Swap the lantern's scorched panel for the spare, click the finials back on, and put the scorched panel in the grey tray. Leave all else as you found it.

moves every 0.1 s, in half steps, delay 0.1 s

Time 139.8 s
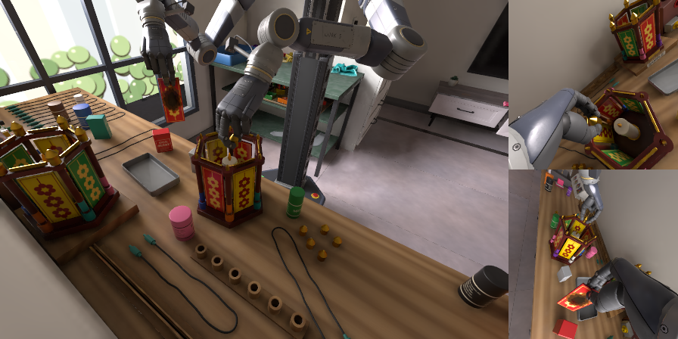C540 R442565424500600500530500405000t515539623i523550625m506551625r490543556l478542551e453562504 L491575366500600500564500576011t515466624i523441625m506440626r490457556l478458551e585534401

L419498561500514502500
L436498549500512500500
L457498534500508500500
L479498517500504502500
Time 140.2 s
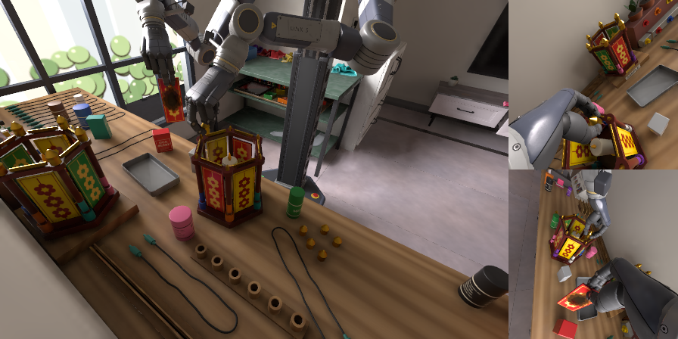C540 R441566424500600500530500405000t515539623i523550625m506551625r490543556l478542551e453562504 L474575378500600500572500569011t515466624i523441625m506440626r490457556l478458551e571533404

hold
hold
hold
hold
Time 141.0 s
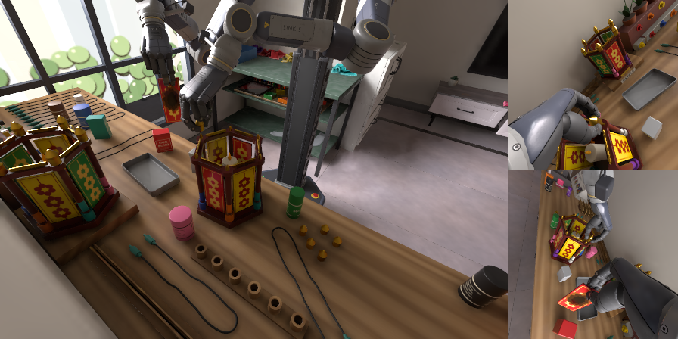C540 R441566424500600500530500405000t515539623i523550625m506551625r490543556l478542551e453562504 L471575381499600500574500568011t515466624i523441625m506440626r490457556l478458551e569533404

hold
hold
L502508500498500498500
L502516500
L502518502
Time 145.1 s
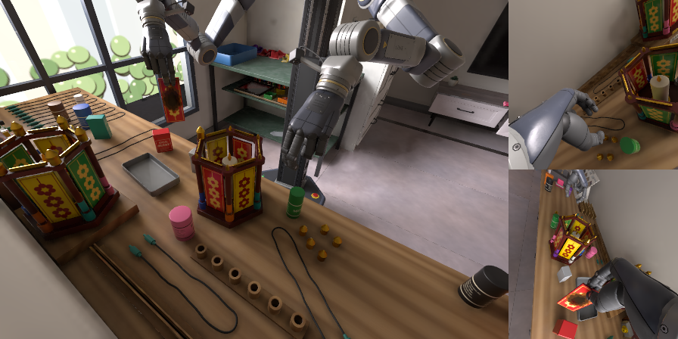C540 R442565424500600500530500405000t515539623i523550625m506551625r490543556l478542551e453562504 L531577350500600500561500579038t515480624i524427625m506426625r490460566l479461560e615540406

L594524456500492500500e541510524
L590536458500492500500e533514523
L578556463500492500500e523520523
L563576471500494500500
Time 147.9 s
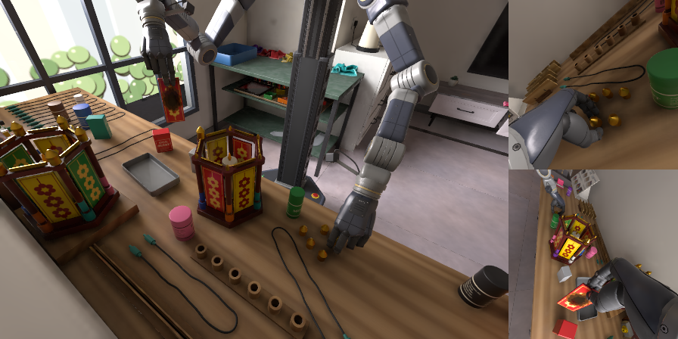C540 R442565424500600500530500405000t515539623i523550625m506551625r490543556l478542551e453562504 L559629336500600500554500584023t515473624i524434625m506435625r490460566l479461560e618557419

Lt500496500i500504500m500505500
Lt500496500i500504500m500505500
Lt500498500i500504500m500502500
Lt500501500i500504500m500500499
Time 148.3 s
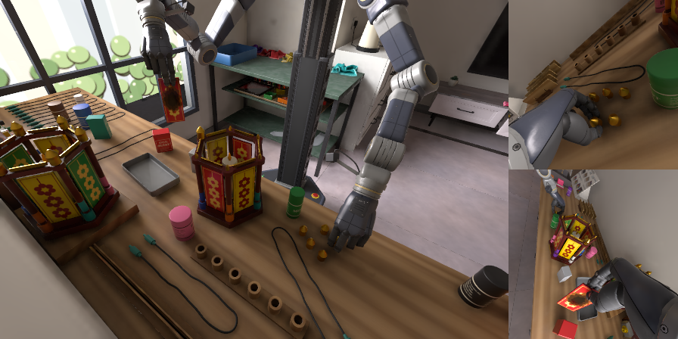C540 R442565424500600500530500405000t515539623i523550625m506551625r490543556l478542551e453562504 L559629336500600500554500584015t515469625i524439625m506440626r490460566l479461560e618557419

L502496502i500504500
L502476502t500495499i500500499m500503499
L500450502t501488497i499502499m500506499r500500498l500500498
L500424502t501487497i499502499r500500497e524478491
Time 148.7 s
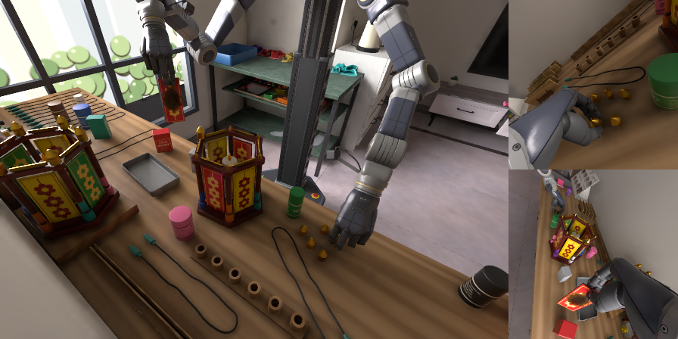C540 R442565424500600500530500405000t515539623i523550625m506551625r490543556l478542551e453562504 L559625336500600500554500584013t515469625i524441625m506440625r490460566l479461560e618557420

L500408502t500492498r500500497l501500497
L500396502t500492498i499504499m499507497r500500497
L498390502t500491497r500500497l501500497
L490388506t500489496i499505498m499508496r500500497e515458475
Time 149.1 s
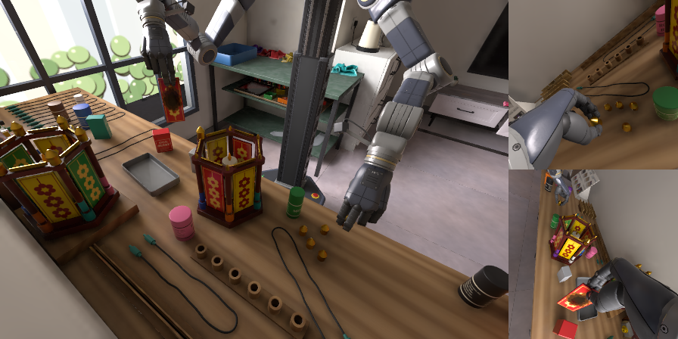C540 R442565424500600500530500405000t515539623i523550625m506551625r490543556l478542551e453562504 L559605336500600499554501584012t516468624i523441625m506441626r490460562l479461556e624552418

L478392509502502500500t500487496r500500497l500500498e507454468
L453406514502504500500i500505498m500508496r500499497l500500498e490456464
L429422519500504500500t500489497i500504499m500507497l500500498
L409446524500506500500t500491498i500502500m500506498r500499498l500499498
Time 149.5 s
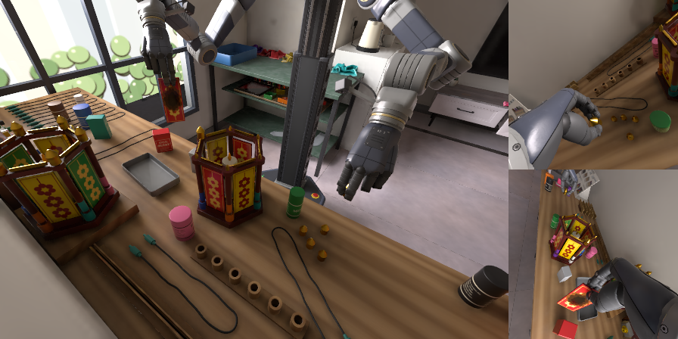C540 R442565424500600500530500405000t515539623i523550625m506551625r490543556l478542551e453562504 L552584338500600500555500583011t516468624i523442624m506441625r490459558l479461553e626543412

L399470528500506500500
L393486529500506500500m500506497r499499499e433484467
L393492529500506500500i499503499r499499499l500499499e429484471
L393494529500506500500e423484475
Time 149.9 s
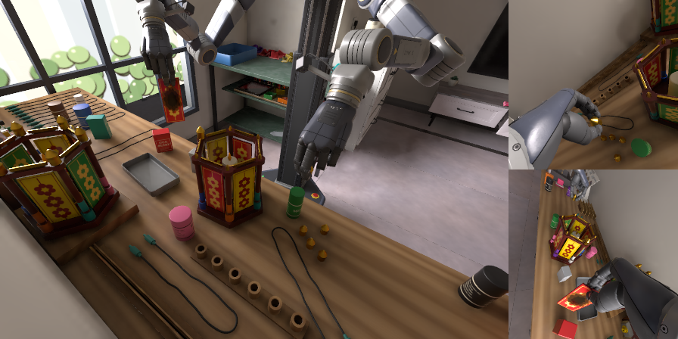C540 R442566424500600500530500405000t515539623i523550625m506551625r490543556l478542551e453562504 L529578344500600500559500581012t516468624i524442625m506441625r490458557l479460552e614539405

L393494531500506500500e419482479
L393494531500506500500
L393494529498506502500t500489497m499507497r500499499l500499500
L395494530498506502500
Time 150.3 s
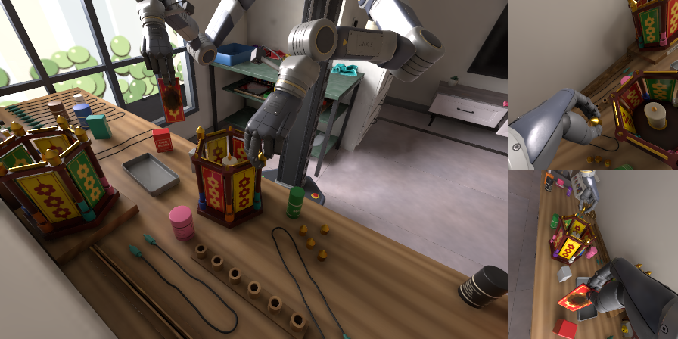C540 R442565424500600500530500405000t515539623i523550625m506551625r490543556l478542551e453562504 L506577350501600501562499578012t516468624i523442625m507441625r490458556l478459551e597535401

L395492530500506500500e406476502
L395494528500506500500e402470508
L399494528498506502500t500488496i500504498e403472514
L419494525498506502500t500487496m500508496
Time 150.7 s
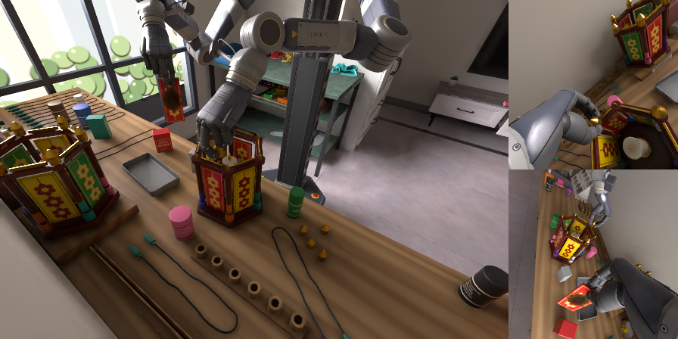C540 R442565424500600500530500405000t515539623i523550625m506551625r490543556l478542551e453562504 L482576356501600500566499575011t516468624i523442625m506441625r490457556l478458551e577530401

L443494518m500509496
L474496509i499504499
L496498504
hold
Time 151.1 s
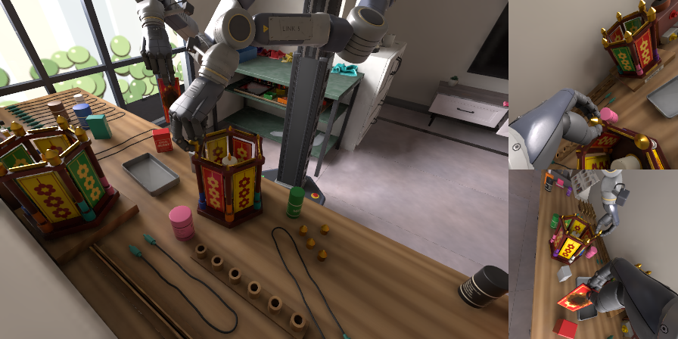C540 R441566424500600500530500405000t515539623i523550625m506551625r490543556l478542551e453562504 L471575359500600500567500574011t516467624i524442625m506441625r490457556l478458551e564527405

hold
hold
hold
hold
L504500500
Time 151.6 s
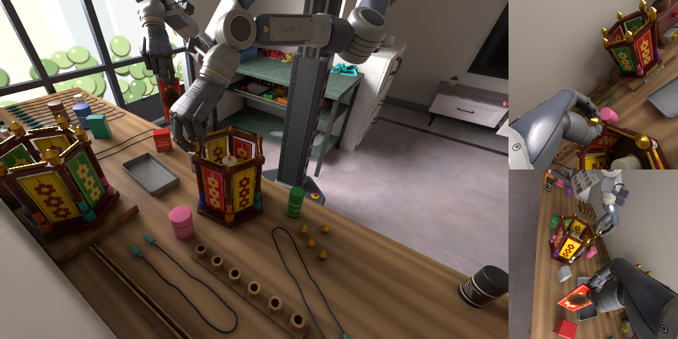C540 R442566424500600500530500405000t515539623i523550625m506551625r490543556l478542551e453562504 L471575359500600500567500574011t516467624i524442625m506441625r490457556l478458551e564527405

L506500500
hold
hold
hold
L500506504
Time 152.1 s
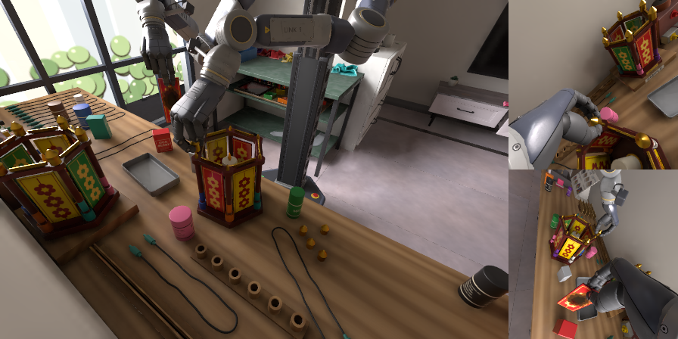C540 R442565424500600500530500405000t515539623i523550625m506551625r490543556l478542551e453562504 L472576359500600500567500574011t516467624i524442625m506441625r490457556l478458551e565527404

L500514504
L502516504
L502514502
L502512502
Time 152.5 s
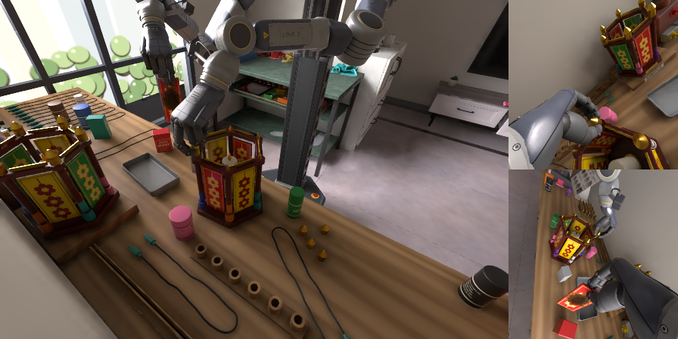C540 R442566424500600500530500405000t515539623i523550625m506551625r490543556l478542551e453562504 L471579359500600500567500574011t516467624i524442625m506441625r490457556l478458551e564529405

L502510502
L504506502
L504504502
Lt499487496
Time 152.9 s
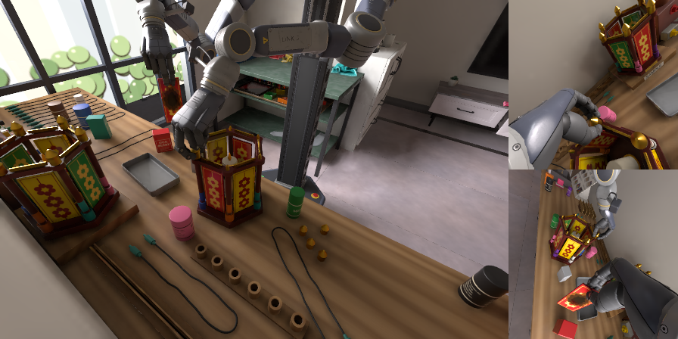C540 R442565424500600500530500405000t515539623i523550625m506551625r490543556l478542551e453562504 L471581359500600500567500574011t516467624i524442625m506441625r490457556l478458551e564530406

L502500502
hold
hold
Lt499490497i499502499m500507496
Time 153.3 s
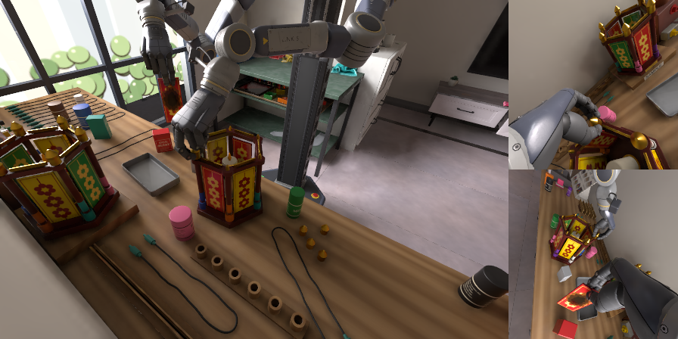C540 R442565424500600500530500405000t515539623i523550625m506551625r490543556l478542551e453562504 L471581359500600500567500574011t515467624i524442625m506441625r490457556l478458551e564530406

Lt500497499i500501500m500503499
Lt500501500i500499500m500499500
Lt500502500i500498500m500498500
Lt500503500i500496500m500497500
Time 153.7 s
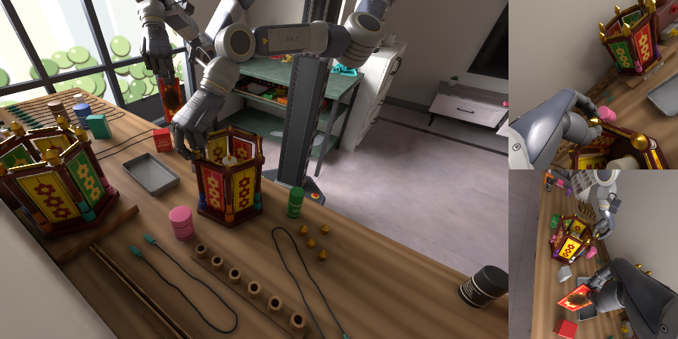C540 R442566424500600500530500405000t515539623i523550625m506551625r490543556l478542551e453562504 L471581359500600500567500574014t515469624i524441625m507440625r490457556l478458551e564530406

Lt500504500i500495500m500496500
Lt500510500i500488500m500488500r500502504l501502503
Lt500508500i500489501r500501504l500501503
Lr500502507l500501504
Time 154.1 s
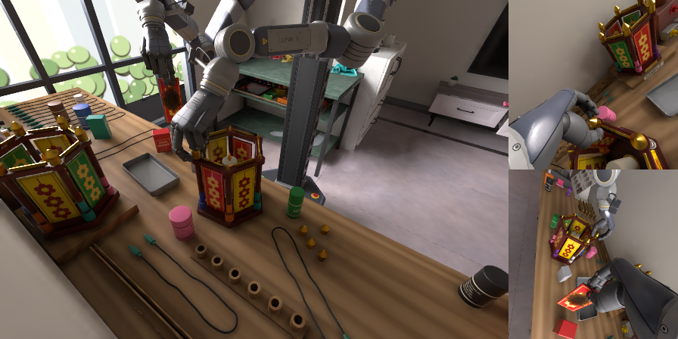C540 R442566424500600500530500405000t515539623i523550625m506551625r490543556l478542551e453562504 L471581359500600500567500574030t515476624i524432625m507431625r490459558l478459553e564530406

Lr500501505
Li500499500r500500504
Lr500500502l500500502
L504494500r500500502
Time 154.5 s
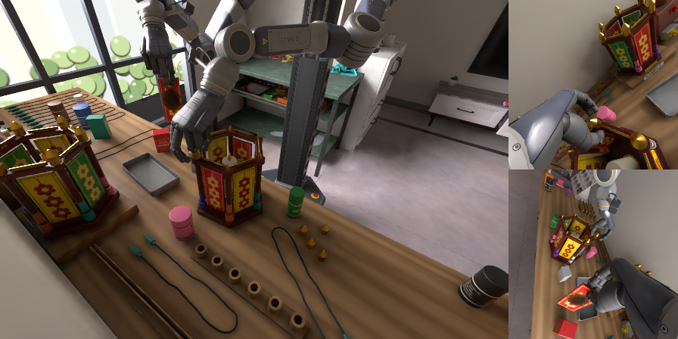C540 R442565424500600500530500405000t515539623i523550625m506551625r490543556l478542551e453562504 L471581359500600500567500574038t515479624i524427626m507427625r490459564l478460556e564530406

L506472500
L516452497r500500501l501500501
L549464482502498500500
L586488466502496500500e569506477
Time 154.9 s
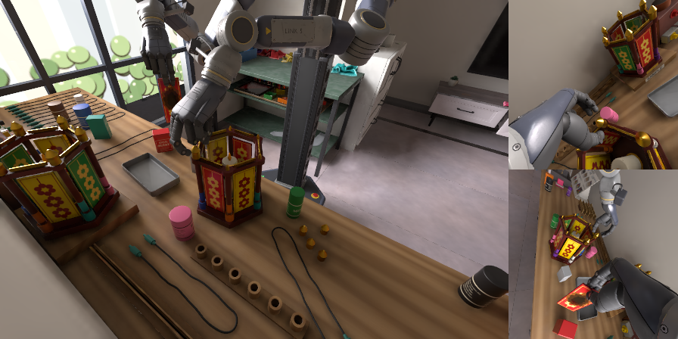C540 R441566424500600500530500405000t515539623i523550625m506551625r490543556l478542551e453562504 L473575358500600500567500574038t515480624i524427626m507427625r490460566l478460558e565528404

L606504456500494500500l500501501e583516480
L608510457500492500500e581518487
L604510458500492500500e576516493
L604508458500494500500l501500501
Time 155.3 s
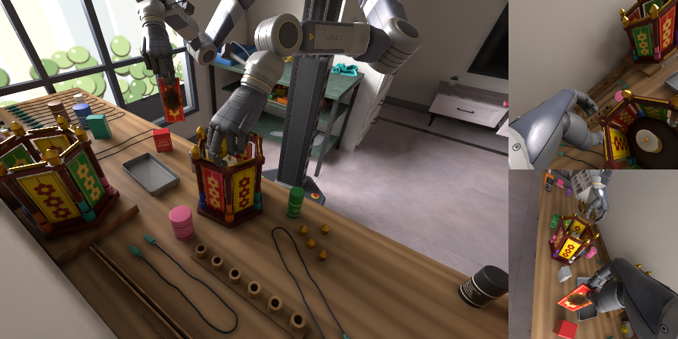C540 R442565424500600500530500405000t515539623i523550625m506551625r490543556l478542551e453562504 L495576349500600500563500577038t515480624i524427626m507427625r490460566l478460559e582531400

L604508458500494500500
L602508456500494500500
L602510458500494500500e558508506
L604510458500494500500
